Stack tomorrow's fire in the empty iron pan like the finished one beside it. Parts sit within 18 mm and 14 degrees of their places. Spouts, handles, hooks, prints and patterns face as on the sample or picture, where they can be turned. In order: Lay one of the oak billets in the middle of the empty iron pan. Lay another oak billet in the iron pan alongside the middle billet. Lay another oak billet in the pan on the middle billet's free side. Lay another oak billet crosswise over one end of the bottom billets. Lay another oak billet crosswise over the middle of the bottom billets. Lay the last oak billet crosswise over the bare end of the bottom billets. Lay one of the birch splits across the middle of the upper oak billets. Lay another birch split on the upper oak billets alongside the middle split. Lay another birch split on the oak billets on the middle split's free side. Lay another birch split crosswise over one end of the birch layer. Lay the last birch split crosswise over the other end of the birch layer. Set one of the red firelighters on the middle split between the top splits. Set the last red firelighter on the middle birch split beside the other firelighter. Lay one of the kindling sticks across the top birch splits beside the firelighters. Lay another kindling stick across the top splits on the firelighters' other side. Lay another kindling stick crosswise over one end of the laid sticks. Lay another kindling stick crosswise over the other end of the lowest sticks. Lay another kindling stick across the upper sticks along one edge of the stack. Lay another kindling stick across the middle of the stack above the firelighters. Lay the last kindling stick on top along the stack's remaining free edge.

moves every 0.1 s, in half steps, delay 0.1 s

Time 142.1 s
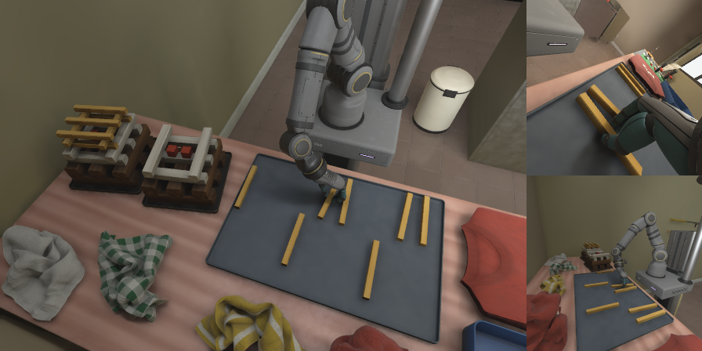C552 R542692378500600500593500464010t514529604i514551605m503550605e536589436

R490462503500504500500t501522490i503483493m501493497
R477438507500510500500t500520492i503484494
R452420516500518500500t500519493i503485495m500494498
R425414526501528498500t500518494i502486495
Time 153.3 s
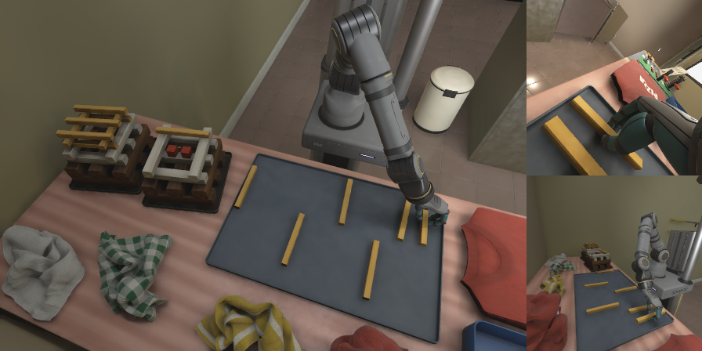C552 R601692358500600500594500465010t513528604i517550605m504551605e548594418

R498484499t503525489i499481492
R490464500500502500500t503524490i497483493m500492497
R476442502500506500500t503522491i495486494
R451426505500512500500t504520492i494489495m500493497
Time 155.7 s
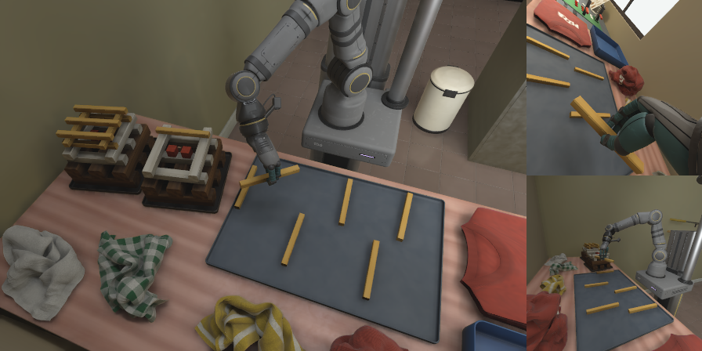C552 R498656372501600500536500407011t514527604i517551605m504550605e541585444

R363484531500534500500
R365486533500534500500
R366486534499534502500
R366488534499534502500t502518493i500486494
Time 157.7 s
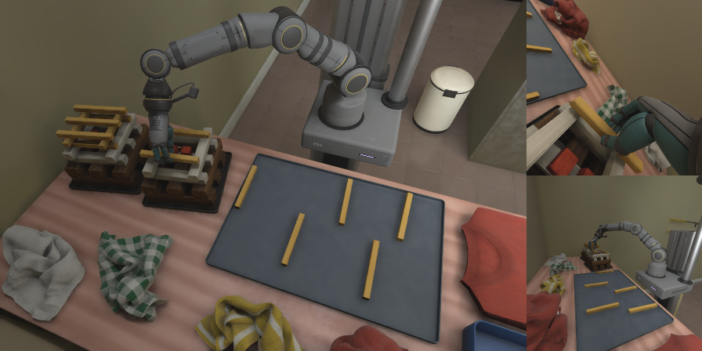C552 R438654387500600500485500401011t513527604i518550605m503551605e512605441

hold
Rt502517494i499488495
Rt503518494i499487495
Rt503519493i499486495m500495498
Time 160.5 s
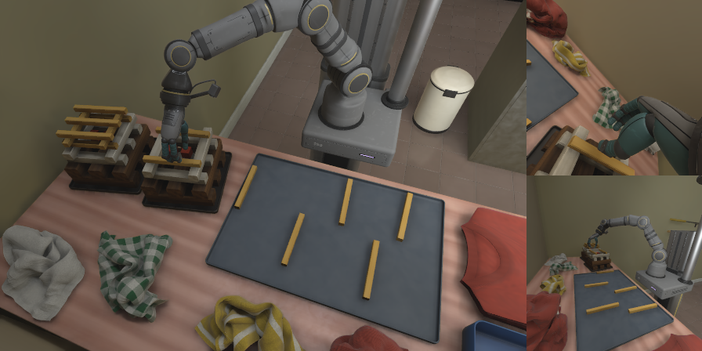C552 R449645381500600500460500408027t513519605i518559606m503559605e527592441

R572526462500548500500
R572530462500550500500
R570534461500550500500
R570536461500550500500
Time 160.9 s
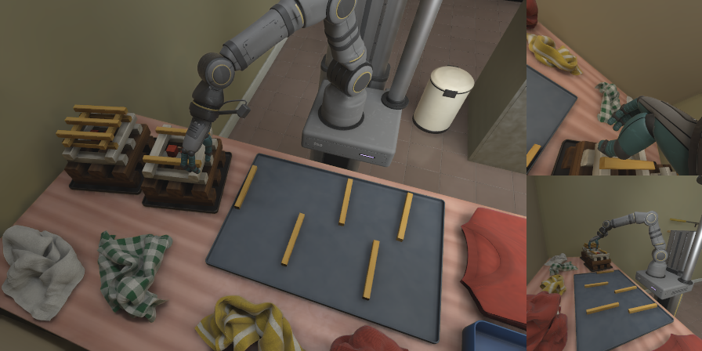C552 R462649375500600500436500423027t513519605i518559606m503559605e539586440

R570536461500548500500
R572538462498548499500
R569538462498550499500
R569540462500550500500
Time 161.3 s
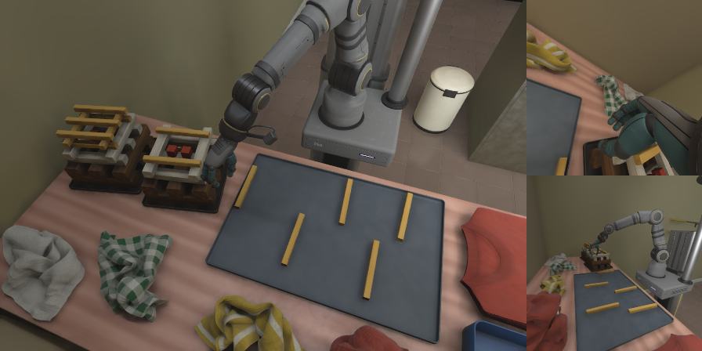C552 R474655369500600500417500444027t513519605i518559606m503559605e547585438

R569540462500550500500
R569542462499550502500
R569542462499550502500
R569544462500550500500
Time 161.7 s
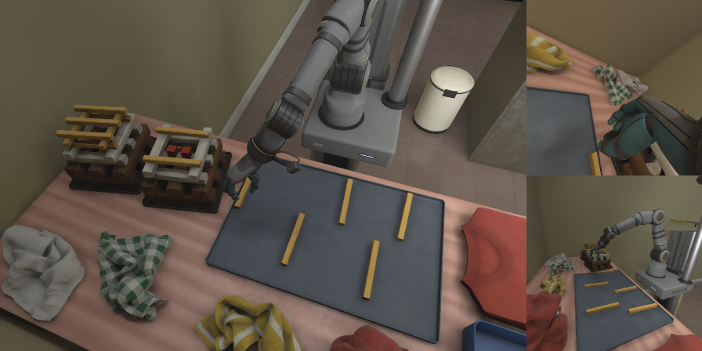C552 R486662362500600500404500471027t513519605i518559606m503559605e551586433

R569544462500550500500
R571544463500550500500
R571546463500550500500
R572546462500550500500
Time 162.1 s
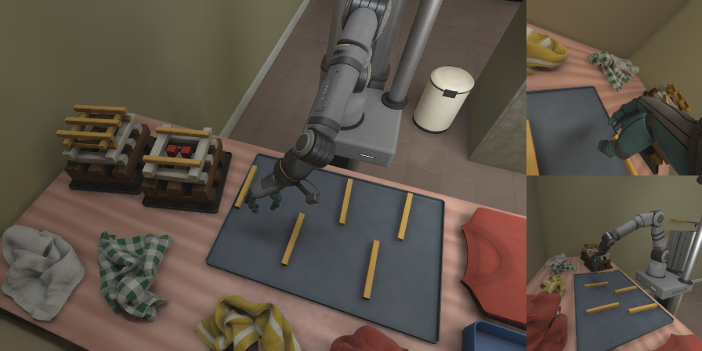C552 R498670356500600500400500499027t513519605i518559606m503559605e554590423

R568546464498546499500
R561546466498542499500
R548542474500534500500
R532536484500524500500
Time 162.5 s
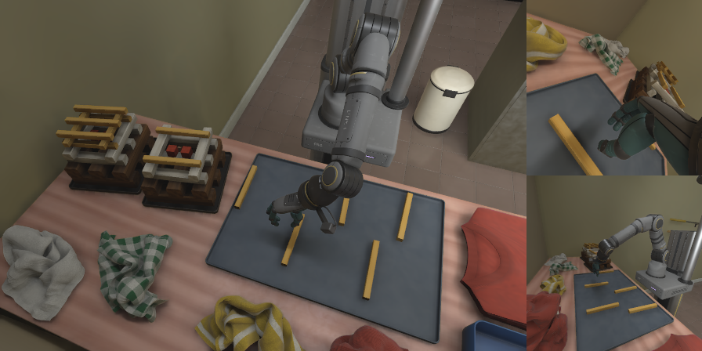C552 R510678350500600500404500527027t513519605i518559606m503559605e557597412

R516526492
R507514498
hold
hold
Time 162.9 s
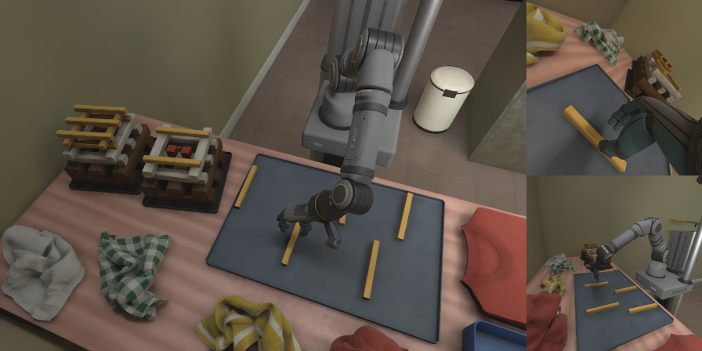C552 R514683347499600500407500537027t513519605i518559606m503559605e559601408

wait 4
R496498502
hold
hold
hold
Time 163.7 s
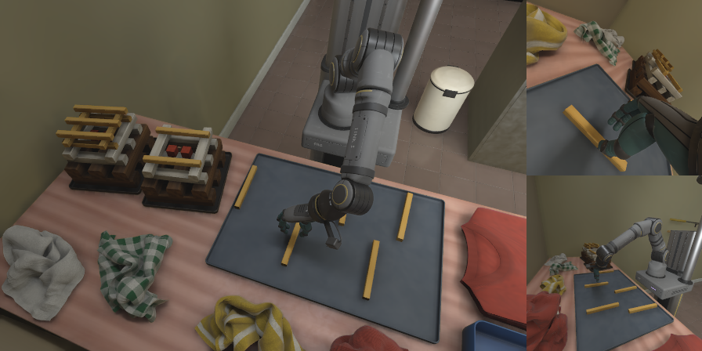C552 R514683347500600500407500537027t513519605i518559606m503559605e559601408

R500502500
R500510500500502500500
R497520500
R497534500
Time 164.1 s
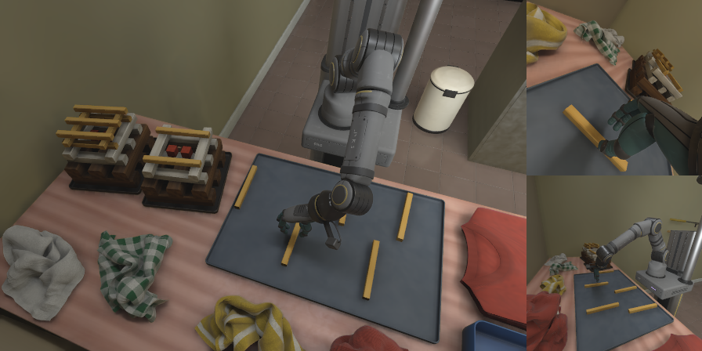C552 R514684347500600500407500537027t513519605i518559606m503559605e559601408

R497542500
R500538500
R500530500t500503500i500496500m500497500
R499516502t500505500i500494500m500494500
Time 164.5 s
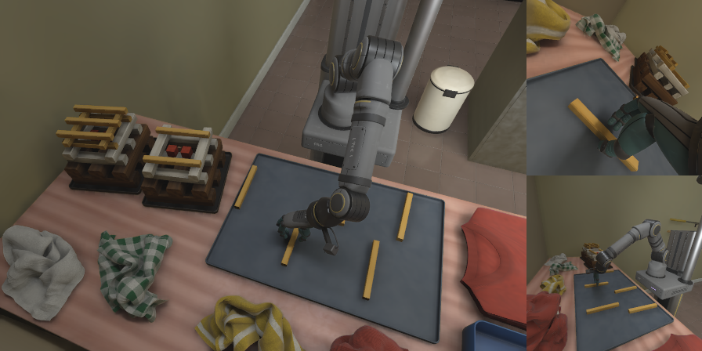C552 R514690347499600500407500538027t513519605i518559606m503559605e559604405

R497510500t500505500i500494500
Rt500505500i500493500m500494500
Rt500504500m500495500
Rt500504500
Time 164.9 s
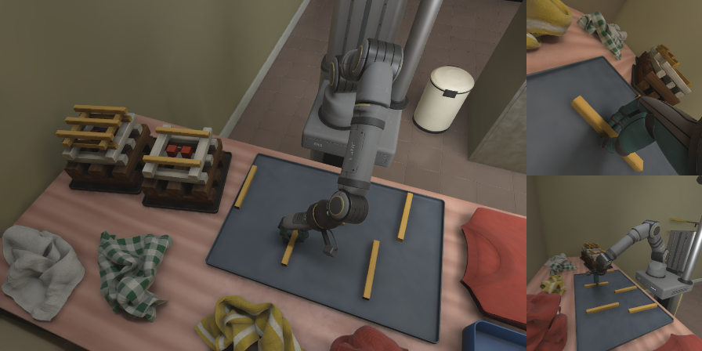C552 R514692347499600500407500538015t513525605i518552606m503552606e559605404

Rt501512496i499491497m500496498
Rt503524490i499484493m500493496
Rt503525489i499483492
Rt502520492i499486494
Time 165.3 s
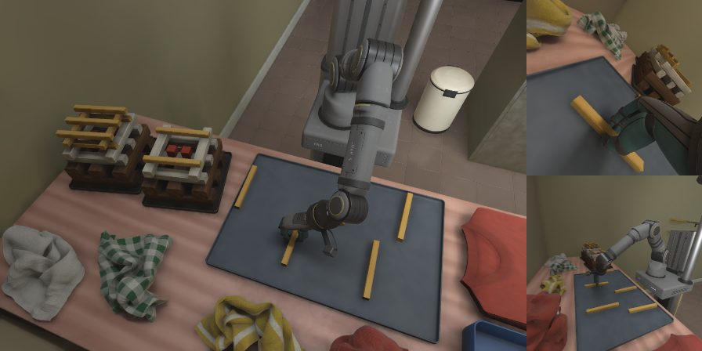C552 R514692347500600500407500538011t513527604i518550606m503551605e559605404

Rm501494497
R499492502t502518493i499487494
R499482502t502517494i500488495m501495498
R495460504t501516494m500495498
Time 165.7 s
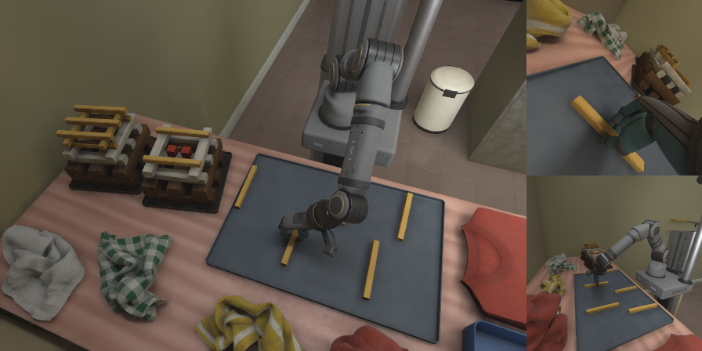C552 R514691347500600500407500538011t513527604i517550605m504551605e559605404

R487434507t502517494
R471410518500498500500t502518493
R450396532501496498500
R428396545501494498500
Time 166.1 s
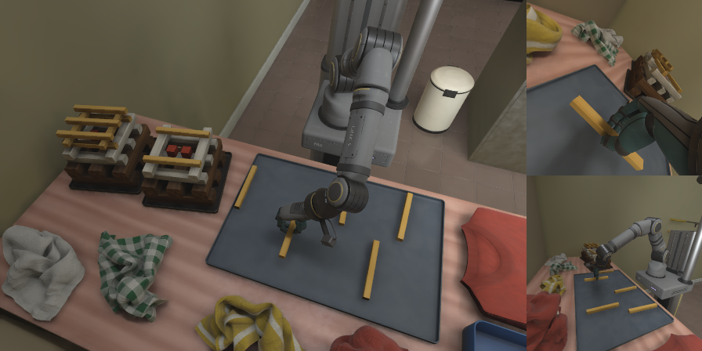C552 R511680349500600500407500537011t513527604i518550605m503551605e558600408

R409404557500494500500t502519493i498487495m500494497
R399416564500492500500
R393426567500492500500
R389434569500492500500i500486494
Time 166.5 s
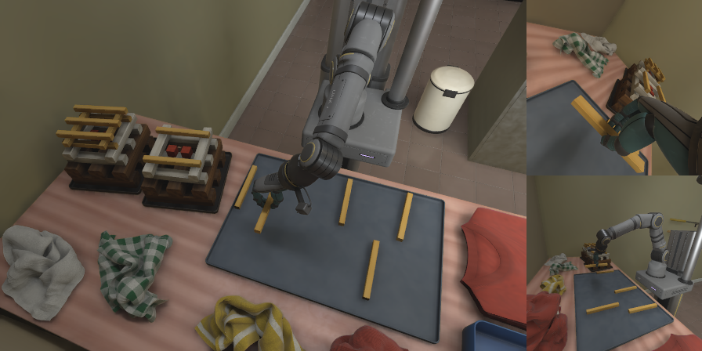C552 R496664358500600500406500533011t513527604i517550605m503551605e554593418

R387442570500492500500t502520492
R384446573502490501500
R383450574502490501500i500486494
R383452574500490503500
